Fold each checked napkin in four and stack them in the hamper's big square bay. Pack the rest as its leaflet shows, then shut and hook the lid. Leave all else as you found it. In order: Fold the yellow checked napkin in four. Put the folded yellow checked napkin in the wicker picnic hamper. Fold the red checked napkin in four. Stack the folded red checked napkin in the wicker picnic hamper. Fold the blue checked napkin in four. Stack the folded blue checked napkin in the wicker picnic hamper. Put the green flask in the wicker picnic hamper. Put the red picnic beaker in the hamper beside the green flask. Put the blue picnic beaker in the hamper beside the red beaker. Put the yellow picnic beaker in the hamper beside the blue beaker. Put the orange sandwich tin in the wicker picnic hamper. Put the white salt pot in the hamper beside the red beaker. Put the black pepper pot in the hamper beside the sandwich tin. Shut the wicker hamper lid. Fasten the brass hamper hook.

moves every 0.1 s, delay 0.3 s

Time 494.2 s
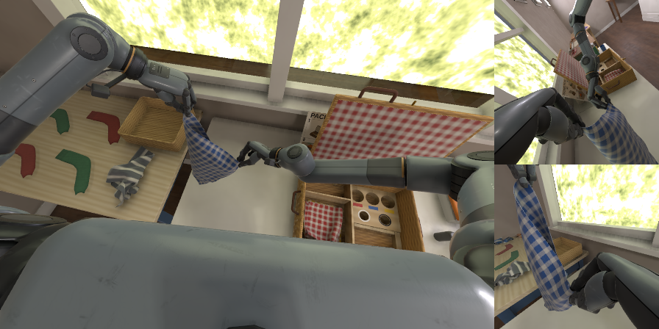C563 R494647328435573481470498595000t515540624i524550625m506549624r486543556e607577283 L457597344505600507401505490000t516455623i524448626m506455622r486457556e379568271 E506563

R513487501502506491500e499471510 L494511506500483500500
R512489501503507492500e498476508 L495512505500484500500
R511490500503507492500e498478507 L496513504500484500500
R510490499502506491500e497482506 L497513503499484500500
R509491498502506491500e496484506 L498512502499484500500
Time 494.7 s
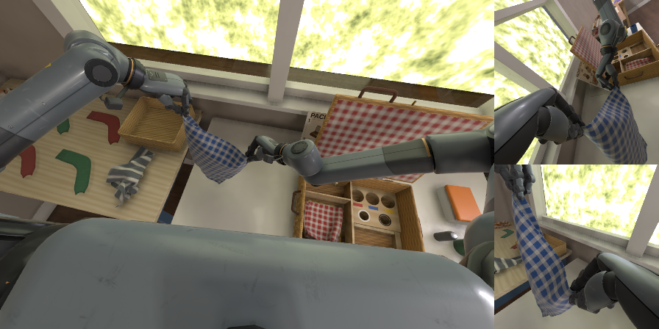C563 R502641329446584492482498598000t515540624i524550625m506549623r486543556e608559289 L453602348502600508409505459000t516455623i524448626m506455622r486457556e377567265 E506563

R509493498501507491500 L499512500500484500500
R508494498500507490500 L500513499501485500500
R506494498500507489500 L500515498501485500500
R506494498500507489500 L500515497500485500500
R506495498499507490500m500486492 L500516496500485500500
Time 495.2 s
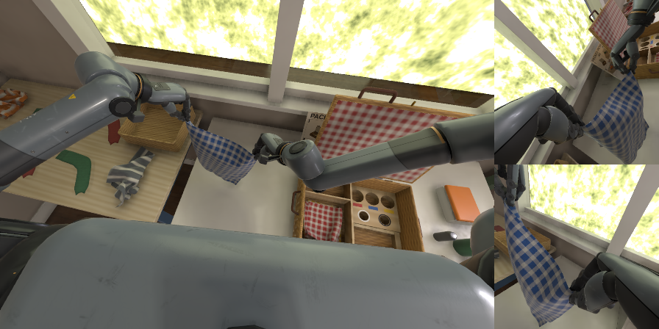C563 R508637329460592501495497600000t515541624i524550625m506549623r486543556e606550292 L451610349500600507425505434000t516455623i524448626m506455622r486457556e376568261 E506563

R506495498499507490500 L499517495500485500500
R506495498500507489500e485491512 L499517494500485500500
R505495497500506489500e481489513 L499518494500485501500
R504496497499507489500e483491513 L499519493501485501500
R504497498499507490500 L499520492501485500500
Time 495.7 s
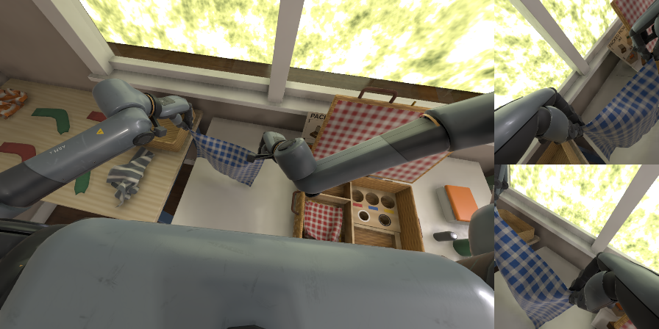C563 R513634328479598504507497600000t516541624i524551625m506549623r486543556e601545297 L451619347499600507447505415000t516455623i524448626m506455622r486457556e378576256 E506563

R504498497499507490500 L499521491500485500500
R503498497500506490500 L499520491500486500500
R501498498500504494500 L499512494500491501500
hold
R501500500500500499500
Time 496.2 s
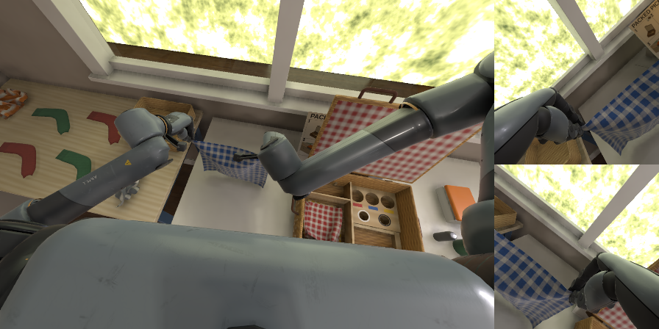C563 R516633327499600504519496598000t516541623i524551625m506548623r486543556e592541303 L451630342497600506473505404000t516455623i524447626m506455622r486457556e384588250 E506563

L501500501500500500500
hold
hold
hold
hold
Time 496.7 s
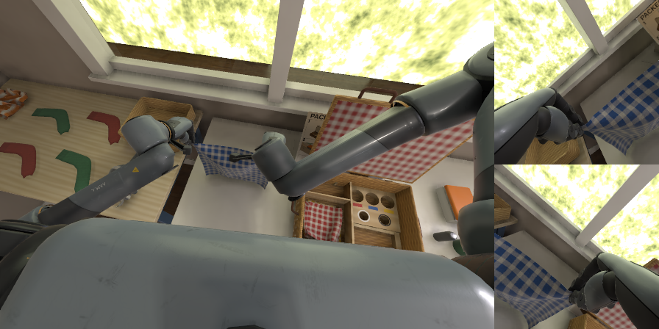C563 R516632326503600504521495598000t516542623i524551625m506548623r486543556e589542305 L450632341496600506479505402000t516455623i524447626m506455622r486457556e386591248 E506563

hold
hold
R500500500
hold
hold
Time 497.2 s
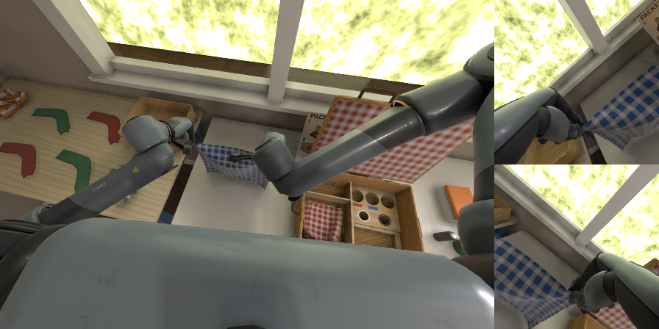C563 R516632326503600504521495598000t516542623i524551625m506548623r486543556e589542305 L451632341496600506479505402000t516455623i524447626m506455622r486457556e386591248 E506563

hold
R500500500
hold
hold
R500504498 L498504497
R501511494500501499500 L496511493
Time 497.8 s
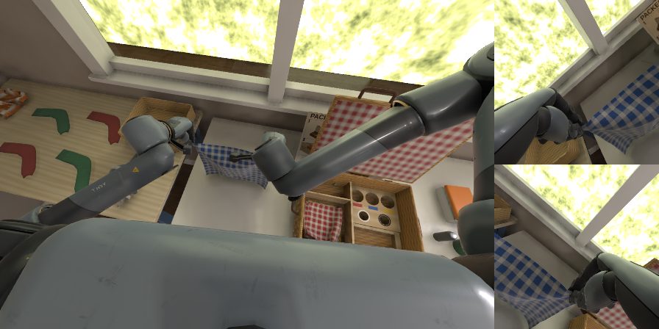C563 R516632326503600504521495598000t516542623i524551625m506548623r486543556e589542305 L451632341496600506479505402000t516455623i524447626m506455622r486457556e386591248 E506563

R501514491500501498500 L495515491
R499515489500500498500e490509505 L496515490
R498514488 L496514488
R498513487501500499500 L496514487502500499500
R498513486502500499500 L497513486
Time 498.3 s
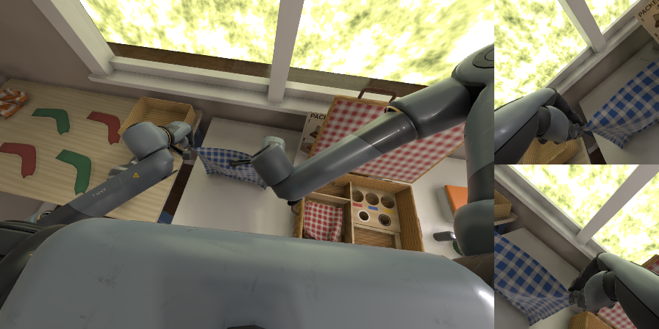C563 R516636324505600504522495597000t516542623i524551625m506548623r486543556e587545306 L449636339496600506478505402000t516455623i524447626m506455622r486457556e385591244 E506563

R497513485502500499500 L497513485502500500500
R497513485502500499500 L497512485502500500500
R496513485502500500500 L497513485502500499500
R496513485502500500500 L497512485502500499500
R497512486e489514501 L497512485
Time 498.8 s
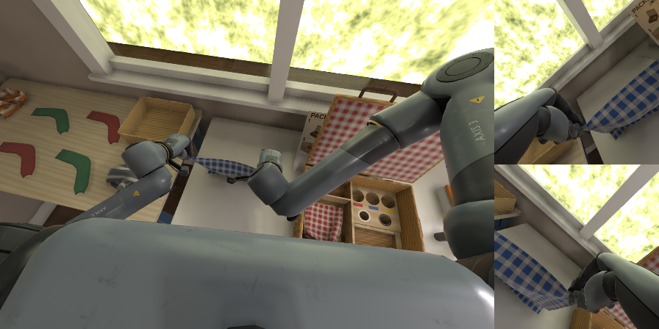C563 R515643317507600506521492597000t516541623i524551625m506548623r486543556e583551308 L447643332497600509478508403000t516455623i524447626m506455622r486457556e386590234 E506563

R498512486e490511501 L497512486
R497512486 L497512487
R497512487 L497512487501500500500e504497486
R498512487501500499500 L497512487e504497486
R497512486 L498512487e505498486
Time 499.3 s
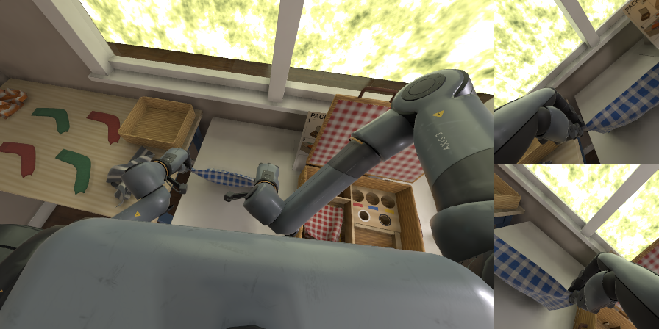C563 R514649310507599509521490597000t516541623i524551625m506548623r486543556e577559308 L446649325498599511478510403000t516455623i524448626m506455622r486457556e388589223 E506563

R497511487 L497512487e506499485
R497512487e496517495 L497512487e507499485
R497512487501500500500e501523491 L497511487501499500500e507498485
R498512487e501523491 L497511486e507498485
R498512486 L498512486e508499486
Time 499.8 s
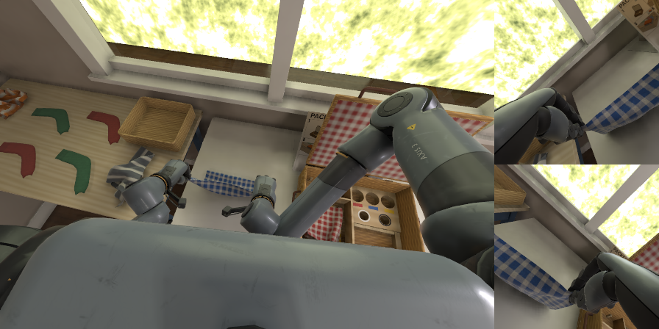C563 R512657302508599510521489597000t516541623i524551625m506548623r486543556e573567308 L444657317498599512478511403000t516455623i524448626m506455622r486457556e391588215 E506563

R497512486e497517493 L498512487e508499487
R497512487e502521488 L497512487e508498487
R497512487e505524485 L497512488e508499487
R497512487e505524484 L497512487e509499487
R498512487e505523483 L497512487
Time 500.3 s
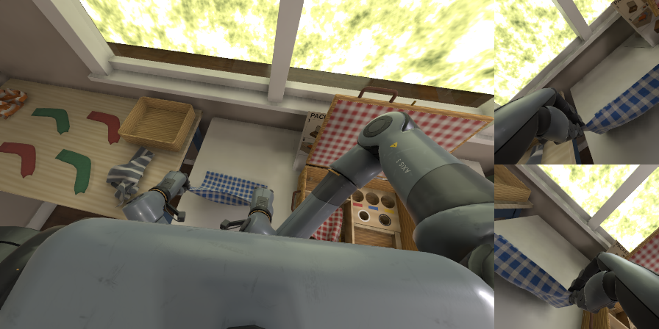C563 R510663295508599511521488597000t516541623i524551625m506548623r486543556e572578303 L442663309497599513479512403000t516455623i524448626m506455622r486457556e395587208 E506563

R498512487e505522482 L497512487
R497513486e504521481 L497511487
R497512486e504520481 L496511486
R497512486e504519481 L497512486
R498512486e504518480 L497512487
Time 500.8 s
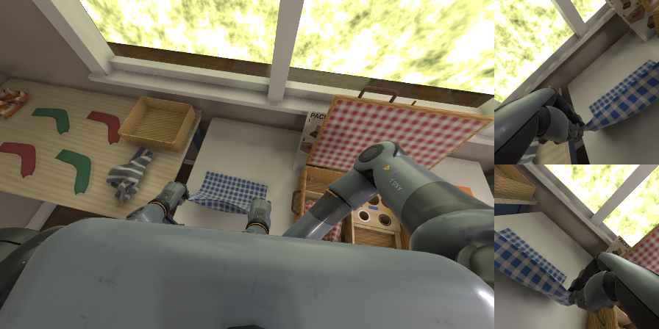C563 R509670287508599511521488597000t516541623i524551625m506548623r486543556e574591294 L441670302497599513479512403000t516455623i524448626m506455622r486457556e400587201 E506563

R497512486499500501500e504517479 L497512487499500500500
R497512487e504516479 L497512486
R498512487e503516478 L497511487
R497512486499500500500e503515478 L497512486
R497512486e502514477 L497512486499500500500
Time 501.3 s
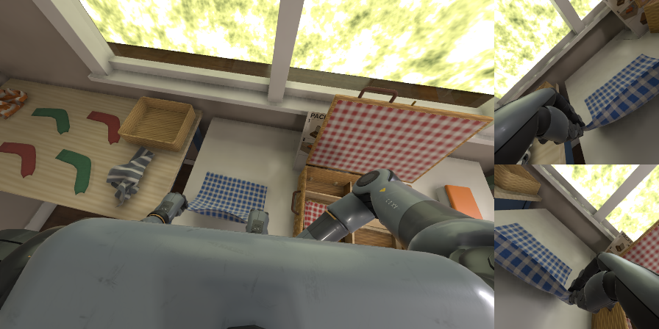C563 R507677280507599510521489597000t516541623i524551625m506548623r486543556e576602283 L439677295498599512479511403000t516455623i524448626m506455622r486457556e407586195 E506563

R497512486e502513477 L497511486
R498509489e501509483 L497508490
Re501503493 L499504496
hold
hold
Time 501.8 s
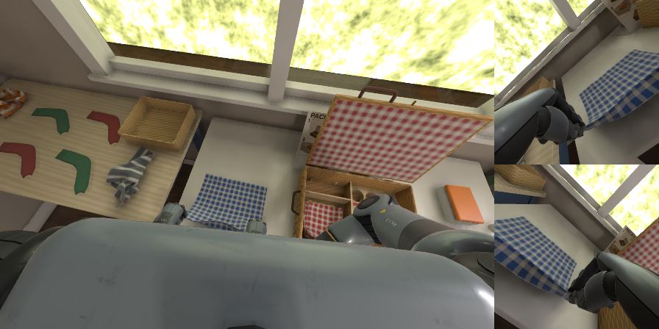C563 R505683272507599509521490597000t516541623i524551625m506548623r486543556e577610271 L437683287498599511479510403000t516455623i524448626m506455622r486457556e414586190 E506563

hold
hold
hold
hold
R502498506498500500500 L502498507498500501500
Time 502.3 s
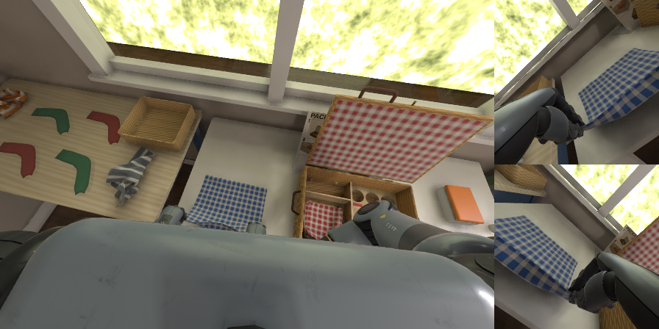C563 R505684271507599509521490597000t516541623i524551625m506548623r486543556e577611269 L437684286498599511479510403000t516455623i524448626m506455622r486457556e415586189 E506563

R503497513495500501500 L503497515496501501500
R503497516495501501500 L503497518495501501500
R503497517495501501500 L503497518495500501500
R503497516495500501500 L503498517495500501500
R504498515495501501500 L504498516495501501500
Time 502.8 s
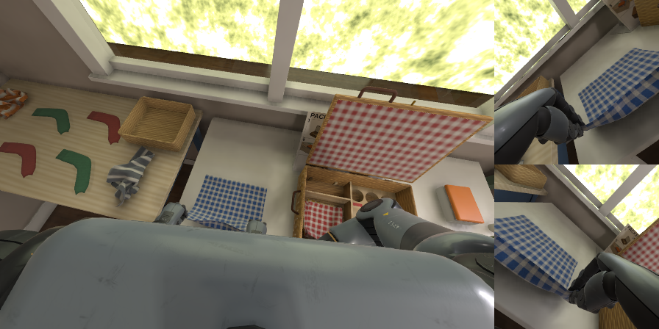C563 R506683274506600506521493597000t516542623i524551625m506548623r486543556e579609271 L438683289497600508478507403000t516455623i524448626m506455622r486457556e409587194 E506563

R505499515496501501500e507491509 L504499516495501501500
R504499516496501501500e507490510 L503499517495501502500
R503500518495500502500 L503500518495500502500
R504501518495500501500 L504501518495500501500
R505502518495500501500 L505502518495500501500
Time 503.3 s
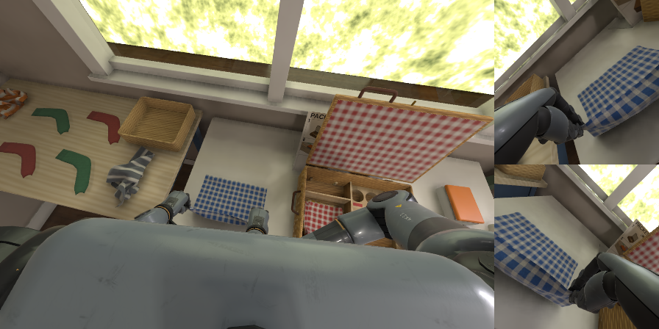C563 R508682282505600497523502597000t516542623i524551625m506548623r486543556e584605275 L439683298495600499477498403000t516455623i524447626m506455622r486457556e396589209 E506563

R505503518495500501500 L505503518495500501500
R505503518496500501500 L505503518495500501500
R505504518496500501500t506534482e504492508 L504503518495500501500
R505504518495500501500e503491509 L504504517495500501500
R504504517495501502500e503493506 L504505517496500501500
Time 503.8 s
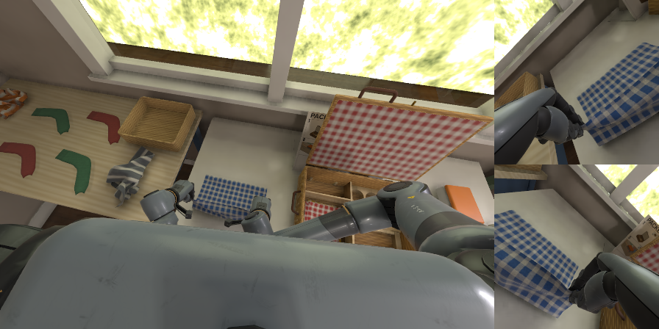C563 R510683291502599487523512597000t516542623i524551625m506549624r486543556e588600278 L442684308492599489477488403000t516455623i524447626m506455622r486457556e392594223 E506563

R503505516496501501500 L504505516497500501500
R504506514497500501500 L503506514497500501500
R503506513497500501500 L503507513497500501500
R504508513497500501500 L503508512497500501500
R503509513497500501500 L503509512497500501500
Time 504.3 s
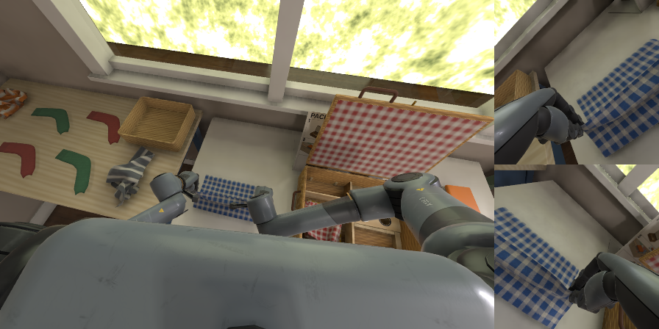C563 R512686300500598479523521595000t516542623i524552625m506549624r486543556e589597281 L444686317490598481478479405000t516455623i524447626m506455622r486457556e393599236 E506563

R503509513497500501500 L503509513497500500500
R503509512497500501500 L503509513497500500500
R503509513497500500500 L503509513497500501500
R503509514497500500500e495497506 L504510513497500501500
R503510514498500501500e495497506 L503510514497500501500
